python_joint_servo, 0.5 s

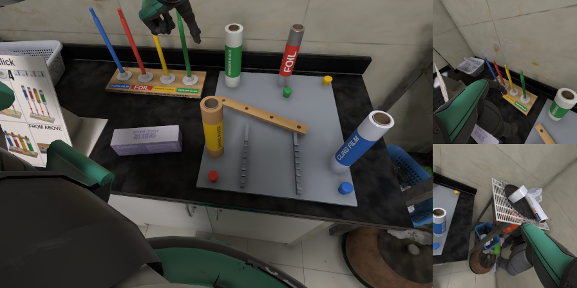R joints 29 99 -1 135 83 -78 54, 394 -301 1131, 0 0 -100, 99 -14 0, 11, tips 14 28 124, 15 65 125, 7 44 74, -10 41 66, -22 39 60. L joints 97 76 -84 127 55 -108 133, 451 353 1071, 34 -4 -94, -12 -99 0, 67, tips 15 -6 124, 23 -88 125, 6 -88 125, -10 -40 66, -22 -39 60. Torso joints 285. Base. Head 31 53. Camera 98 38 1326, 45 31 -84, 52 -86 -4
right.servo_j([0.504, 1.720, -0.021, 2.360, 1.440, -1.356, 0.943])
right.gripper.move(0.011)
right.move_thumb(0.014, 0.028, 0.124)
right.move_index(0.015, 0.065, 0.125)
right.move_middle(0.007, 0.044, 0.074)
right.move_ring(-0.010, 0.041, 0.066)
right.move_little(-0.022, 0.039, 0.060)
left.servo_j([1.690, 1.326, -1.466, 2.224, 0.953, -1.881, 2.322])
left.gripper.move(0.067)
left.move_thumb(0.015, -0.006, 0.124)
left.move_index(0.023, -0.088, 0.125)
left.move_middle(0.006, -0.088, 0.125)
left.move_ring(-0.010, -0.040, 0.066)
left.move_little(-0.022, -0.039, 0.060)
torso.move(0.285)
base.move(0.000, 0.000, 0.000)
head.move(0.545, 0.924)

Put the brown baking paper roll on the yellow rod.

right.servo_j([0.506, 1.720, -0.025, 2.360, 1.439, -1.355, 0.944])
right.move_index(0.015, 0.065, 0.126)
right.move_middle(0.007, 0.044, 0.073)
right.move_ring(-0.010, 0.041, 0.065)
right.move_little(-0.021, 0.039, 0.060)
left.servo_j([2.055, 1.063, -1.783, 2.342, 1.366, -2.023, 2.482])
left.gripper.move(0.064)
left.move_thumb(0.015, -0.008, 0.124)
left.move_index(0.023, -0.087, 0.125)
left.move_middle(0.006, -0.087, 0.125)
left.move_ring(-0.010, -0.040, 0.067)
left.move_little(-0.021, -0.039, 0.060)
